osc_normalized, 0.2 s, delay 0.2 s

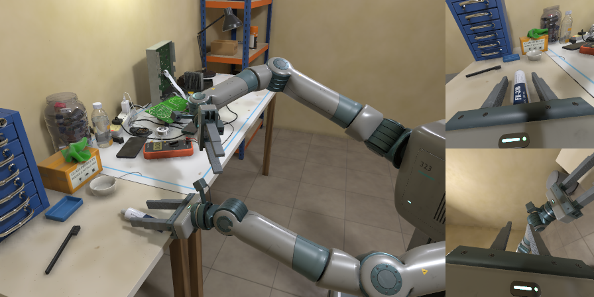R 691 -235 194, 18 96 -20, 0 -20 -98, 45. L 879 -312 32, 68 -68 -25, -71 -71 0, 66. Camera 956 366 586, -37 -80 -48, -91 42 1

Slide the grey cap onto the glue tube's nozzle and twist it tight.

[0.000, 0.000, 0.000, 0.000, 0.000, 0.000, 0.29, -0.105, 0.103, 0.153, 0.000, 0.000, 0.000, -0.04]
